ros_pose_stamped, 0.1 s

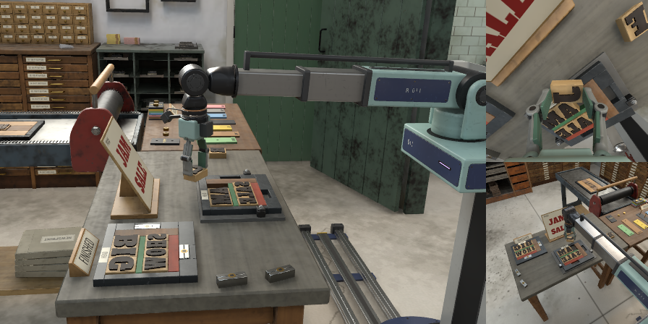R 795 47 941, -2 -2 -100, -63 -78 3, 54. Camera 861 1327 1395, -14 -94 -32, -99 14 3
pose: {position: {x: 0.7951, y: 0.0466, z: 0.9415}, orientation: {x: 0.943, y: -0.332, z: -0.005, w: 0.014}}
gripper: {position: 0.0538}

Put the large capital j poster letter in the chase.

pose: {position: {x: 0.7630, y: 0.0472, z: 0.9415}, orientation: {x: 0.835, y: -0.550, z: -0.014, w: 0.023}}
gripper: {position: 0.0430}
